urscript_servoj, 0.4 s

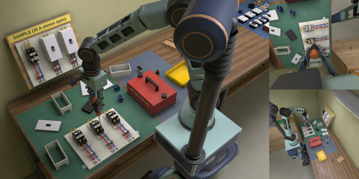R joints -51 13 -9 115 2 53 124, 325 284 1017, -1 -1 -100, -99 -13 1, 32. Torso joints 366. Base. Camera -399 664 1920, 55 -44 -71, -62 -79 1
servoj([-0.8986, 0.2288, -0.1490, 2.0017, 0.0427, 0.9226, 2.1693])
rq_move(196)
set_torso([0.366])
set_base([0.000, 0.000, 0.0000])

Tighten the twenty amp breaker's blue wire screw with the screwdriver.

servoj([-0.9435, 0.2343, -0.2033, 2.0099, 0.0600, 0.9054, 2.5660])
rq_move(255)
